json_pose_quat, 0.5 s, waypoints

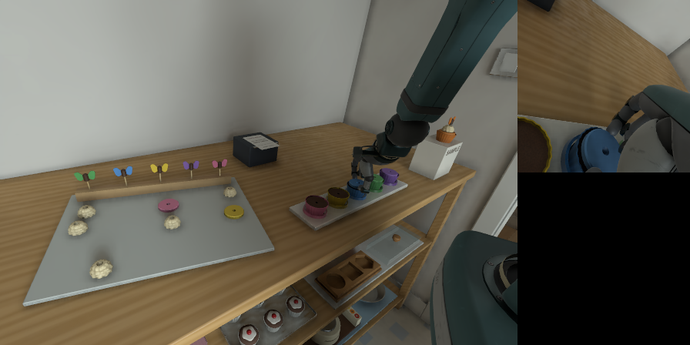R 269 -430 860, 0 0 -100, 41 -91 0, 26, tips 16 18 107, 16 74 107, 6 43 65. Base. Camera 268 265 1213, 36 -81 -47, -90 -44 7
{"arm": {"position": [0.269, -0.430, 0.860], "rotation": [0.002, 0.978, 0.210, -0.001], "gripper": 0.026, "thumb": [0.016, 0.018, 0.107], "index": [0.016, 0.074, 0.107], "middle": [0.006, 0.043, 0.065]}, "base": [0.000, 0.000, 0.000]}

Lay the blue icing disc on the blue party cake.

{"arm": {"position": [0.273, -0.425, 0.872], "rotation": [0.003, 0.977, 0.213, -0.001], "gripper": 0.029, "thumb": [0.016, 0.015, 0.108], "index": [0.016, 0.078, 0.108]}}
